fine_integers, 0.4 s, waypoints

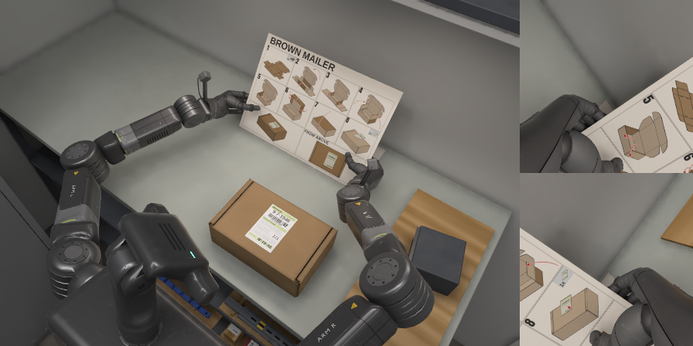R 758 -41 939, 58 77 -25, 69 -63 -34, 38, tips 15 20 124, 21 73 126, 4 73 125, -12 73 121, -27 76 109. L 748 311 938, 62 -74 -25, -66 -67 35, 38, tips 15 -20 125, 21 -73 125, 4 -73 125, -12 -74 122, -28 -76 109. Base. Camera 0 -286 1832, 49 37 -79, 62 -79 1
75750,-4133,93857,-19477,-5613,-12601,3818,1526,2018,12397,2073,7336,12565,439,7336,12515,-1225,7346,12140,-2739,7604,10939,74766,31099,93824,19780,-5115,12827,3811,1498,-2013,12459,2118,-7348,12516,354,-7301,12510,-1238,-7360,12179,-2777,-7643,10888,0,0,0

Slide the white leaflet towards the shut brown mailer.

72714,-3957,93840,-19396,-5765,-12505,3830,1536,2003,12399,2069,7351,12562,442,7342,12512,-1222,7352,12137,-2738,7579,10941,71029,31277,93864,19857,-4933,12920,3783,1498,-2084,12472,2121,-7336,12513,357,-7304,12507,-1291,-7368,12175,-2773,-7540,10912,0,0,0
